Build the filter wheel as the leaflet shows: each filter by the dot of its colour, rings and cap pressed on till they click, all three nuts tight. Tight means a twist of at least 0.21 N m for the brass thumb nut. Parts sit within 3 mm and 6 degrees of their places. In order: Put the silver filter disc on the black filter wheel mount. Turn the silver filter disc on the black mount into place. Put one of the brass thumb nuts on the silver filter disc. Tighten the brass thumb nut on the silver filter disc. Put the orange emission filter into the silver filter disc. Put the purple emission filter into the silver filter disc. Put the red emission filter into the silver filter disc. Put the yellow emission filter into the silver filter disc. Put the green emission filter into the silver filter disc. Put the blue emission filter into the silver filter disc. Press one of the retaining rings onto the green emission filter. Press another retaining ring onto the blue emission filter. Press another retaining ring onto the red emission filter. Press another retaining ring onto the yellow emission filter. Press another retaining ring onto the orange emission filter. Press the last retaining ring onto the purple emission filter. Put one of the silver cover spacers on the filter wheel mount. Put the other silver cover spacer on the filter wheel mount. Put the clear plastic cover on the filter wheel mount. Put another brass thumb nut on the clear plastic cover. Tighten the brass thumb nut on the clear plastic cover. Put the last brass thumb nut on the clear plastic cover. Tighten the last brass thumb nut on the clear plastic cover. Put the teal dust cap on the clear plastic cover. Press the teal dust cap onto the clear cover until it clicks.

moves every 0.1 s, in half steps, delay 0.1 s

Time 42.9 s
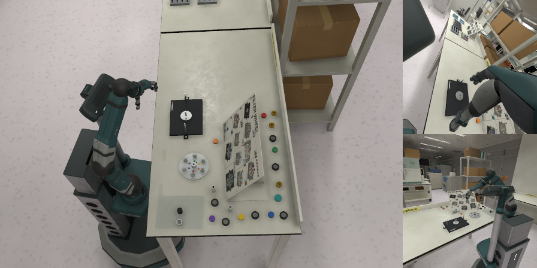C558 R420839508500600500553500585096t515488623i521606624m504606625e378856433

hold
Rm500498500
Ri498500500m500481499
Ri496500500m500456485
Ri495500500m501444462
Ri496500500m502457456
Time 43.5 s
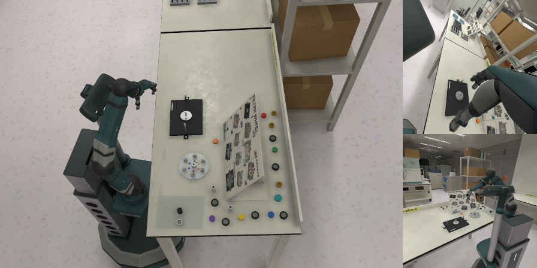C558 R420839508500600500553500585087t515488623i519605624m504575619e378856433

Rm502480467
hold
Rm501498493
Rm500500495
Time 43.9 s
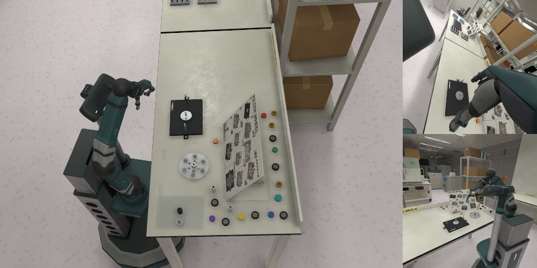C558 R420839508500600500553500585072t515488623i516605624m506544579e378856433

Rm500500496 B497500494
B488500479
B477501461
B469501448
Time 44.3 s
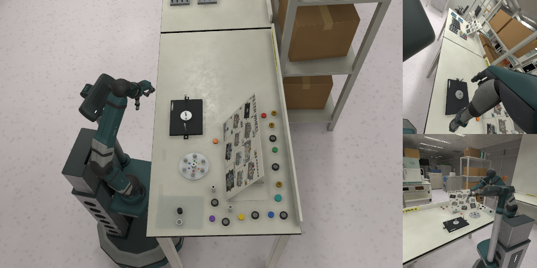C558 R419839506500600500558500582072t515488623i516605624m506544574e372856434

B466502444
R502500499 B470501448
B478501462
B489500482
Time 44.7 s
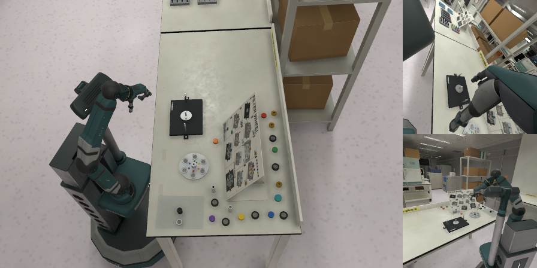C558 R414839502500600500568500573072t515488623i516605624m506544574e360856436

hold
R500500500
hold
hold
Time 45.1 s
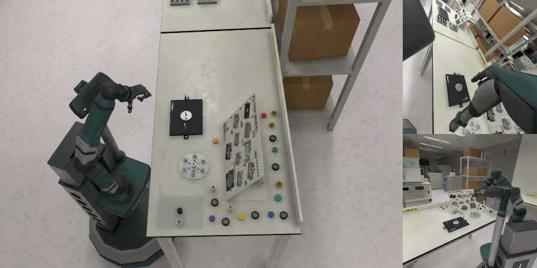C558 R414839502500600500569500572072t515488623i516605624m506544574e357856437

hold
R536516492500512500500t500504501i500496501
R572534481500526500500t500505502i500490503
R590546476500530500500t500504501i500493501
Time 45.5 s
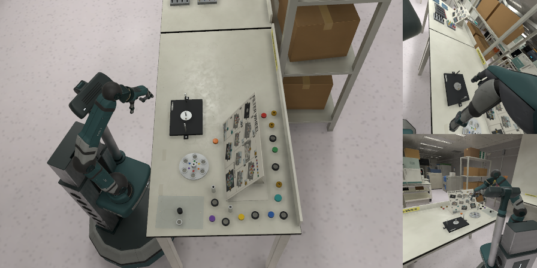C558 R418842501500600500574500568069t515490624i516603624m506544574e357856438

R588546473500528500500t500506502i500494502
R589546472499526498500t500517503i500485502m500500498
R591546471499524498500t500510500i500492499m500500501
R593546470499522498500t500507499m500500501
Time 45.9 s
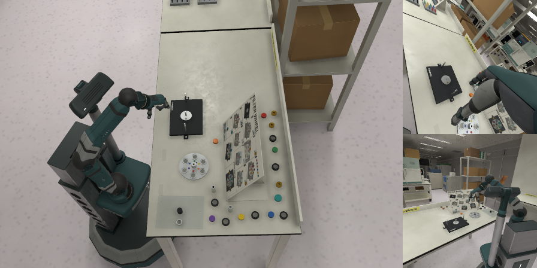C558 R436851496499600500585501552051t515501626i516590628m506544573e355856441

R593546470499522498500t500501498i500500498m500500501
R593546470499520498500t500505499i500498500
R590546469499518498500t500503500i500493500m500500499
R590546469501516497500t501514500i501482499m500500497
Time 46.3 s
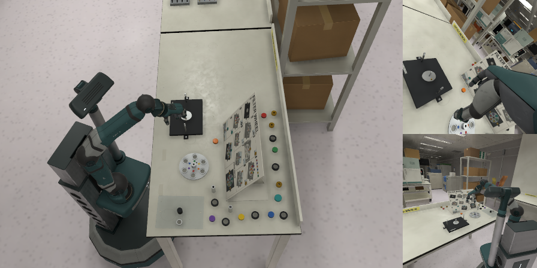C558 R455861491499600500592501539044t515506625i516586626m506544574e359855445

R590546469501516497500t500507500i500492500m500499500
R591546471499514498500t499509500i499495500m500500501
R585542472499512498500t499501500i499497500m500500501
R556526481499508498500t500512498i501484497m500500498
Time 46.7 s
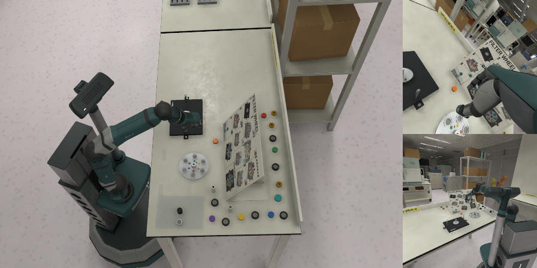C558 R473870485499600500596501529029t515516625i515575626m506543574e367854449

R522510490t500500499i500498500m500501500
Rt500502499i499504500m500500501
Rt500498500i499509501
hold
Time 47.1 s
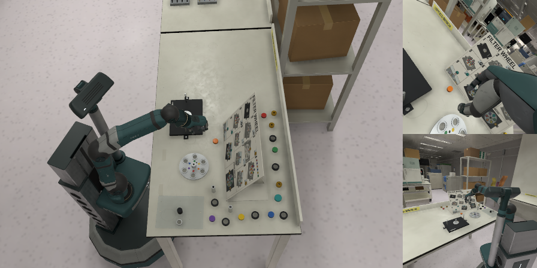C558 R477873483500600500596500526024t515519624i515573625m506544574e371854450

hold
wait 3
R500502500e495488498
Re492480498
Re492478498
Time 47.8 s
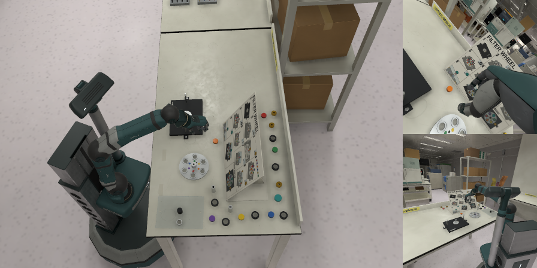C558 R478873483500600500596500526024t515520624i515574625m506543574e371854450

Re492476498
Re489470497
Re489470497
Re489470497
Re489468497
Re489468497
Re489468497
Re489468497
Re489468497
Re489468497
Re489468497
Re489468497
Re489468497
Re489468497
Re489468497
Re489468497
Re489468497
Re489468497
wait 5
Re497490499
R500502500e495484498
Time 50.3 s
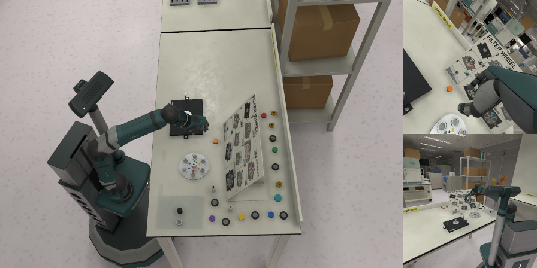C558 R478873483500600500596500526024t515520624i515574625m506543574e371853450

Re492478498
Re492476498
Re492476498
Re492470498
